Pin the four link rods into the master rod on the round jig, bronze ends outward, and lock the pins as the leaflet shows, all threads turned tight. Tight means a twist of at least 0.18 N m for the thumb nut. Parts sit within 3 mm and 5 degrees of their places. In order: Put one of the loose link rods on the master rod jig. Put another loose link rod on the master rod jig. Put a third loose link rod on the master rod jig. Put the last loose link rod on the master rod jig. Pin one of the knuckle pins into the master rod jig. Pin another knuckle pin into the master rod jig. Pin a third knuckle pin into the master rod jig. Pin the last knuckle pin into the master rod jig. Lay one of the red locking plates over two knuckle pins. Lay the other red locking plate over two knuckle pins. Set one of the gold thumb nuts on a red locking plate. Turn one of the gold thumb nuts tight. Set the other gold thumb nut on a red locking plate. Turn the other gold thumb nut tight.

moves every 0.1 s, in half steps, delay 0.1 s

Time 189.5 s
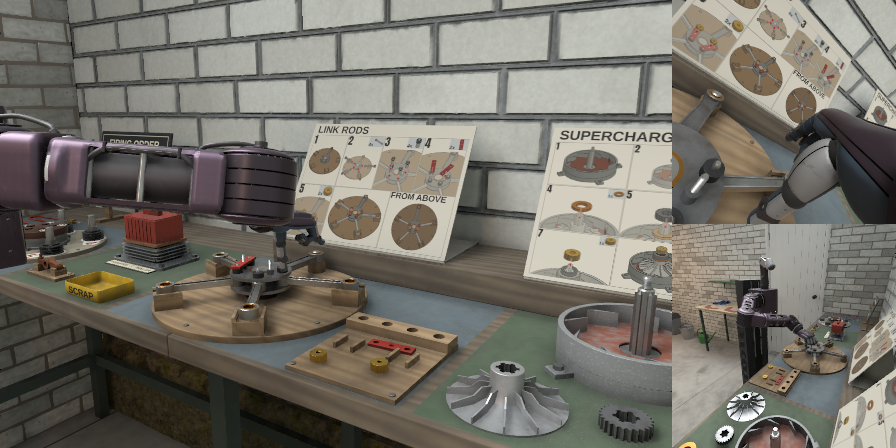C512 R486569502527592529576461553057t512491604i513585605m505537562r492534556l482533550e476524414

R562516409512558505500e495496459
R553514419509552508500e501452480
R556514416511554512500e503428487
R566514401517562517500
R575516388523568525500
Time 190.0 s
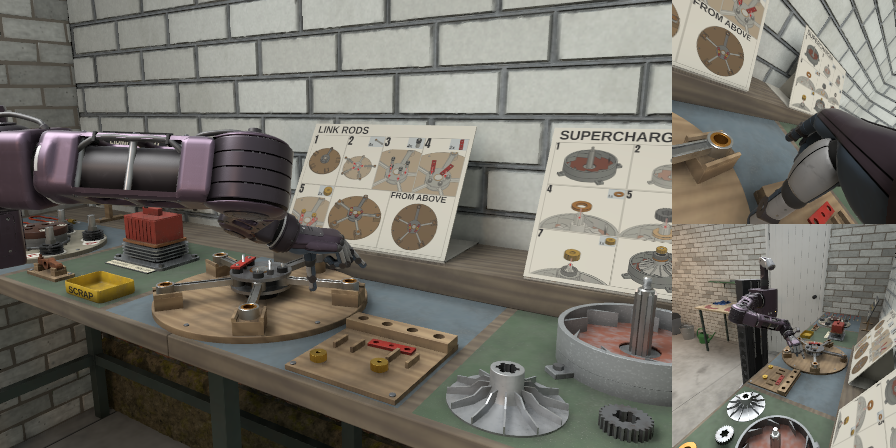C512 R503573478534591524593464502057t513491604i513585605m505537562r492534556l482533550e476518404

R577518385530570533500
R571518395534564534500
R558518413534554531500
R540526437527538523500
R521540466517520514500
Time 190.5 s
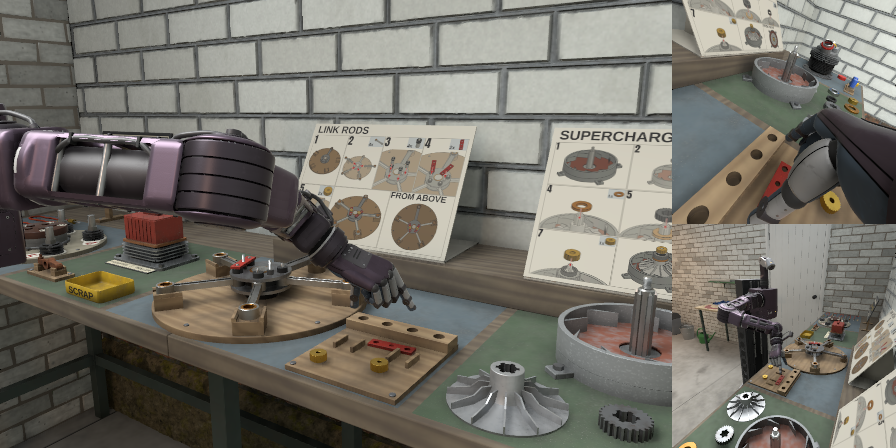C512 R518578456524591532589492454057t513491604i513585605m505537562r492534556l482533550e472520391

R509540487508508506500
R503526497
Re506482508
hold
hold
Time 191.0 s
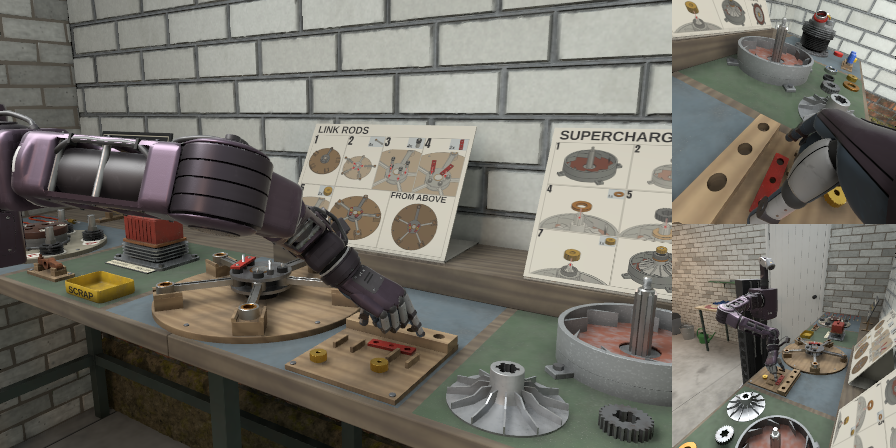C512 R521584453522591536586499449057t513491604i513585605m505537562r492534556l482533550e472519390

hold
R497514500
R494528500
R494538500
R497534500
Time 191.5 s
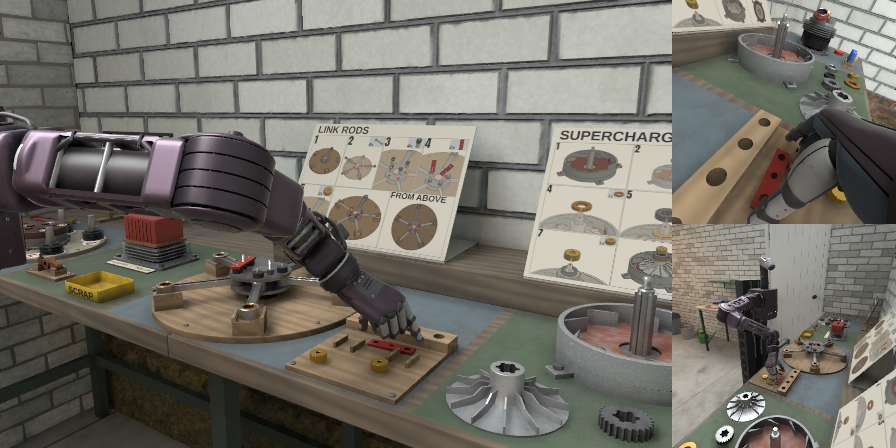C512 R520587453522591536586499449057t513491604i513585605m505537562r492534556l482533550e472520390

R497522500
hold
hold
hold
R502500501500504500500t500507500i500495500
Ri500495500
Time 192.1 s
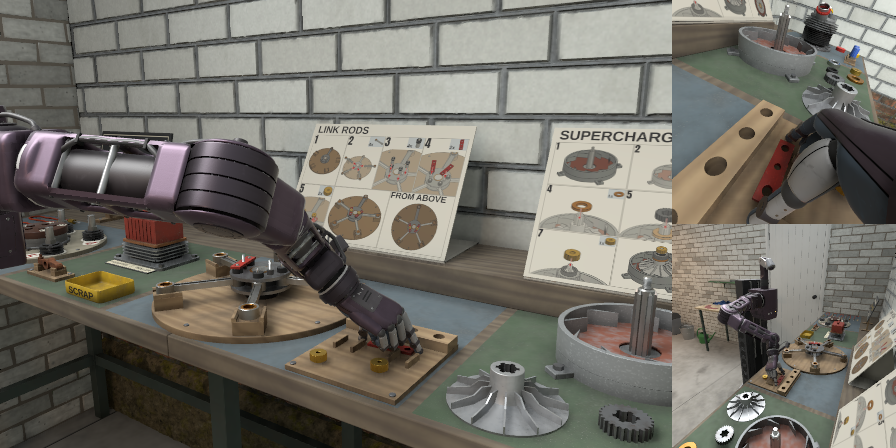C512 R520591453522591536586499449055t513493604i513584606m505537562r492534556l482533550e472521392

R500500503501504498500t500507501i500497500
R499500502t499507501i500502499
Ri500502499r500500499
Rt500510501i500497500m500500498r500500497l500500498
Rm500500497
hold
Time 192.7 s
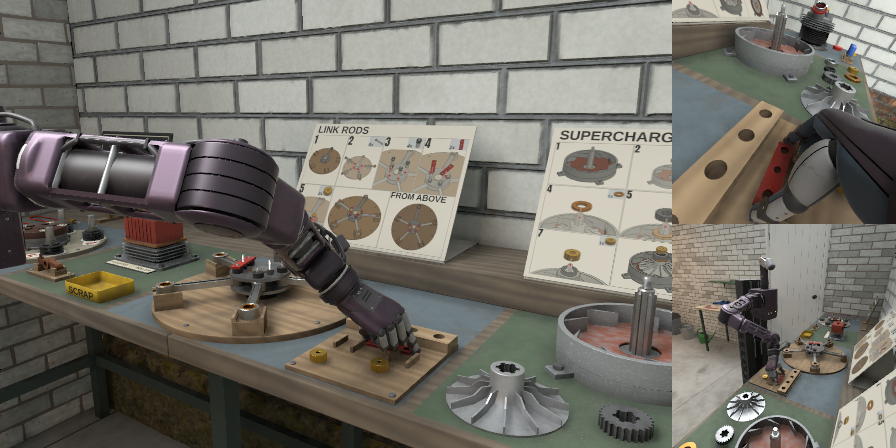C512 R520591453523590536585499447048t513497604i513579607m505537561r492534554l482533549e472522392

R500496500m500500497r500500498l501500498
R500490500r500500498
R500486503m500500497r500500498l500500498
R499482502t499508501r500500498l500500498
R499480502t500505501i500501500m500500497r500500498
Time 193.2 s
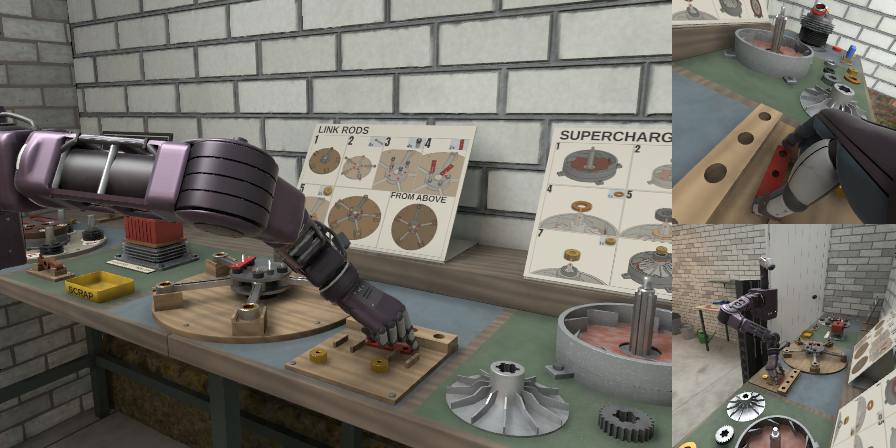C512 R520590453523590536585499447040t514503605i513575607m505537557r492534551l483533547e472521392

R497480500t500503500i500502499l500501498
R497486500t500502500i500502499m500501498r499501499l500501499
Rt499498499i499506498m500500508r499500506l500500505
Rt499500499i499504498
R499498502t500501499i500501498r500500505
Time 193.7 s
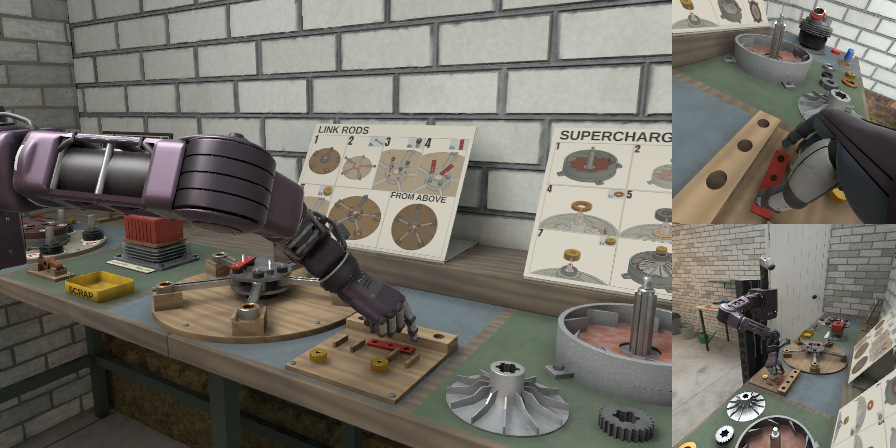C512 R520586453523590536585499447036t513507605i513576607m505537555r492534550l482534545e472520391

Rt500503500
Rt500504500i500495500
Rt500504500i500493500
Ri500493501
Rt500503500i500494500
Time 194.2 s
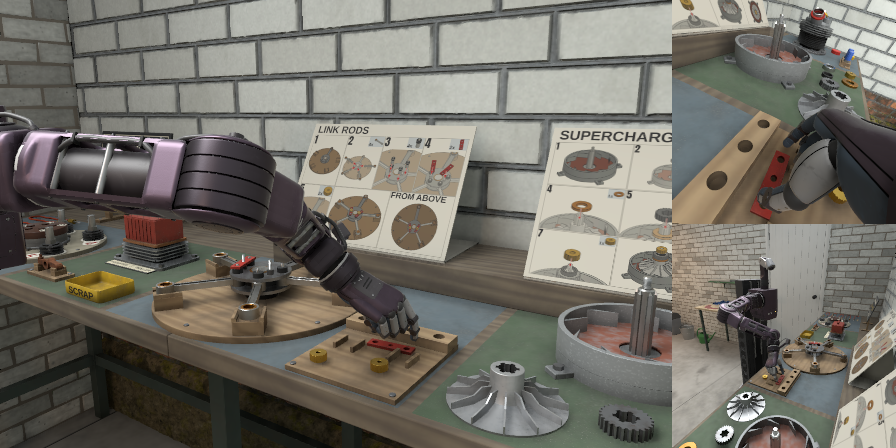C512 R520586453523590536585499447030t513511605i513572605m505537563r492534555l482533550e472520391

Ri500495500
Rt500503500i500495500
Rt500503500i500495500
Rt500504500i500495500
Rt500504500i500495500
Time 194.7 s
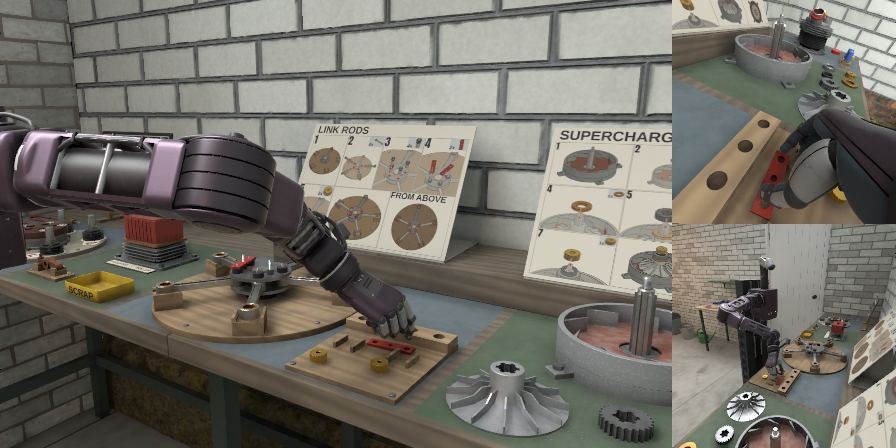C512 R520586453523590536585499447024t513514605i513565605m505537563r492534555l482533550e472520391

Rt500504500i500495500
Rt500504500i500495500
Rt500504500i500495500
Rt500504500i500495500
Rt500505500i500495500
